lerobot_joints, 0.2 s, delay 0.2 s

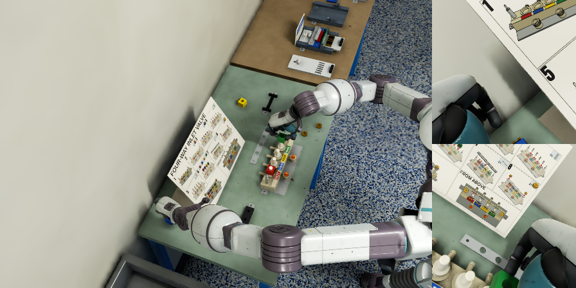R joints 65 44 -44 119 42 -98 51, 653 -182 122, -15 -3 -99, 99 -1 -15, 16, tips 24 32 134, 26 82 136, 9 55 79. L joints 125 33 -145 70 95 -9 33, 957 315 74, 17 -4 -98, -96 21 -17, 28, tips 24 -25 133, 25 -91 135, 8 -54 93. Torso joints 503. Base. Camera 334 975 1772, 28 -50 -82, -91 -40 -7
{"right_j1.pos": 64.9, "right_j2.pos": 43.9, "right_j3.pos": -43.7, "right_j4.pos": 119.3, "right_j5.pos": 42.5, "right_j6.pos": -98.0, "right_j7.pos": 50.5, "right_grip.pos": 14, "right_thumb_x.pos": 24.3, "right_thumb_y.pos": 31.7, "right_thumb_z.pos": 133.8, "right_index_x.pos": 25.6, "right_index_y.pos": 82.3, "right_index_z.pos": 135.9, "right_middle_x.pos": 8.8, "right_middle_y.pos": 54.7, "right_middle_z.pos": 78.9, "left_j1.pos": 125.3, "left_j2.pos": 33.5, "left_j3.pos": -145.1, "left_j4.pos": 69.6, "left_j5.pos": 95.2, "left_j6.pos": -8.5, "left_j7.pos": 33.1, "left_grip.pos": 23, "left_thumb_x.pos": 24.4, "left_thumb_y.pos": -24.6, "left_thumb_z.pos": 133.4, "left_index_x.pos": 24.9, "left_index_y.pos": -91.1, "left_index_z.pos": 135.5, "left_middle_x.pos": 8.4, "left_middle_y.pos": -54.3, "left_middle_z.pos": 92.8, "t1.pos": 503.5, "forward.pos": 0.0, "left.pos": 0.0, "turn_left.pos": 0.0}

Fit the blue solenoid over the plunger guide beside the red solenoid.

{"right_j1.pos": 64.9, "right_j2.pos": 44.0, "right_j3.pos": -43.7, "right_j4.pos": 119.4, "right_j5.pos": 42.5, "right_j6.pos": -98.0, "right_j7.pos": 50.6, "right_grip.pos": 1, "right_thumb_x.pos": 24.3, "right_thumb_y.pos": 37.1, "right_thumb_z.pos": 131.3, "right_index_x.pos": 26.7, "right_index_y.pos": 75.2, "right_index_z.pos": 133.4, "right_middle_x.pos": 8.8, "right_middle_y.pos": 54.7, "right_middle_z.pos": 78.8, "left_j1.pos": 120.7, "left_j2.pos": 32.2, "left_j3.pos": -141.4, "left_j4.pos": 65.4, "left_j5.pos": 81.5, "left_j6.pos": -10.8, "left_j7.pos": 46.9, "left_grip.pos": 24, "left_thumb_x.pos": 24.7, "left_thumb_y.pos": -24.4, "left_thumb_z.pos": 133.4, "left_index_x.pos": 24.9, "left_index_y.pos": -91.2, "left_index_z.pos": 135.4, "left_middle_x.pos": 8.5, "left_middle_y.pos": -54.5, "left_middle_z.pos": 92.4, "t1.pos": 503.6, "forward.pos": 0.0, "left.pos": 0.1, "turn_left.pos": 0.0}
